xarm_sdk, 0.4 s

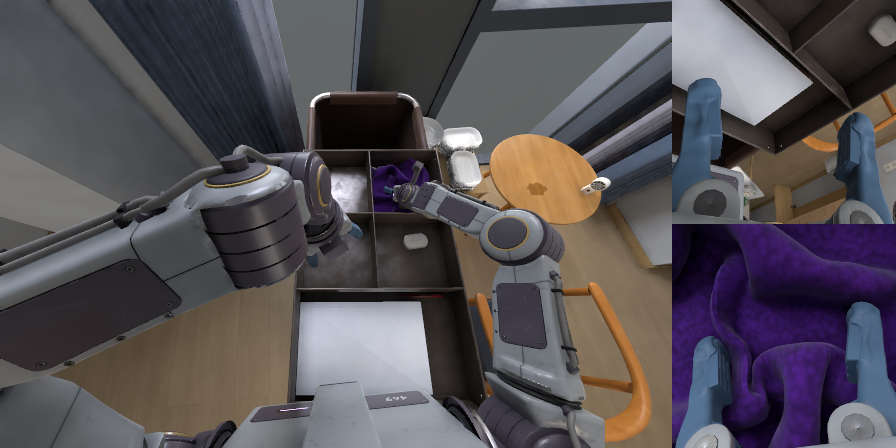R 581 -254 979, 61 -6 -79, -9 -100 0, 72. L 319 -11 1287, -7 -21 -98, 45 -88 16, 72. Base. Camera 216 -5 1650, 36 -3 -93, -9 -100 0
right.set_servo_cartesian([580.9, -254.2, 978.9, 179.8, -38.1, -5.0])
right.set_gripper_position(850)
left.set_servo_cartesian([318.9, -10.7, 1286.9, 170.9, 9.1, 25.8])
left.set_gripper_position(850)
base.move(0.0, 0.0, 0.0)

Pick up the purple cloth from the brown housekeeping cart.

right.set_servo_cartesian([580.1, -254.0, 976.8, 179.9, -37.7, -5.1])
right.set_gripper_position(732)
left.set_servo_cartesian([318.6, -10.5, 1286.7, 170.9, 9.1, 25.7])
